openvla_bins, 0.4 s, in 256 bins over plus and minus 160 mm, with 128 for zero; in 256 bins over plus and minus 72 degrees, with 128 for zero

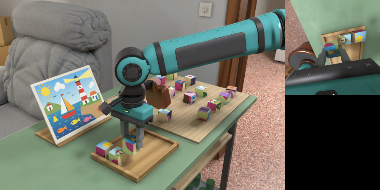R -29 131 843, -1 91 42, -80 -25 54, 39. Camera 577, 1 -91 -42

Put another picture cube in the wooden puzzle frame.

128 133 130 128 128 128 77
